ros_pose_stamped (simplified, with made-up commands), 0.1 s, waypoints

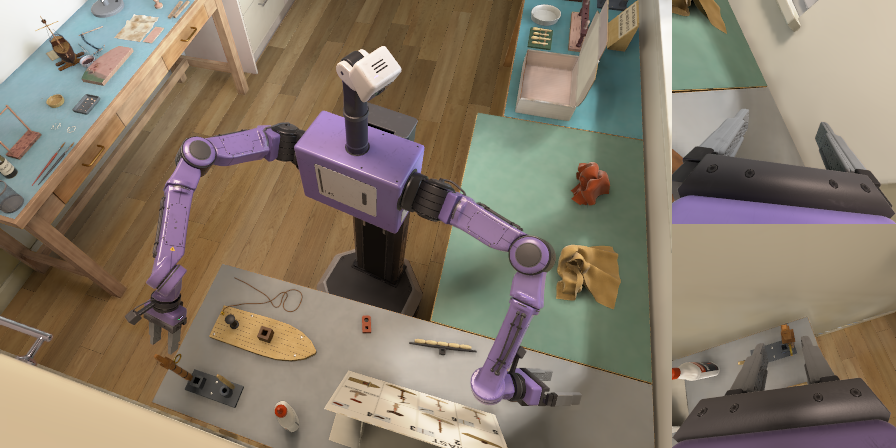R 733 -212 294, 58 3 -82, 5 -100 0, 48. L 325 721 178, -50 81 -30, 47 55 69, 94. Base. Camera 768 409 1380, -43 -31 -85, -49 87 -7
right_pose: {position: {x: 0.7327, y: -0.2119, z: 0.2939}, orientation: {x: -0.953, y: -0.022, z: -0.303, w: 0.008}}
right_gripper: {position: 0.0478}
left_pose: {position: {x: 0.3246, y: 0.7206, z: 0.1785}, orientation: {x: -0.084, y: -0.803, z: -0.466, w: 0.362}}
left_gripper: {position: 0.0940}
base: {forward: 0.0000, left: 0.0000, turn_left: 0.000}

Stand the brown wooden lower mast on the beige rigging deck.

right_pose: {position: {x: 0.7330, y: -0.2117, z: 0.2940}, orientation: {x: -0.952, y: -0.026, z: -0.304, w: 0.007}}
left_pose: {position: {x: 0.3118, y: 0.6844, z: 0.1037}, orientation: {x: 0.090, y: -0.929, z: -0.219, w: 0.284}}
base: {forward: 0.0000, left: 0.0000, turn_left: 0.001}
